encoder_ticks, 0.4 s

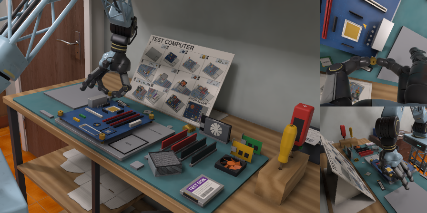R joints -17 42 26 88 -10 60 -79, 627 432 62, -17 4 -98, -53 84 13, 13, tips 0 -20 157, 30 104 171, 0 17 160, -30 104 171. Torso joints 464. Base. Camera 79 -598 514, 57 72 -39, 80 -59 8
1849,2529,2338,3044,1932,2731,1149,13,0,-20,157,30,104,171,0,17,160,-30,104,171,464,0,0,2048

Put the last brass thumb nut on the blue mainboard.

1843,2541,2332,3048,1924,2717,1154,0,0,-18,156,30,104,172,0,13,159,-30,104,171,464,0,0,2048
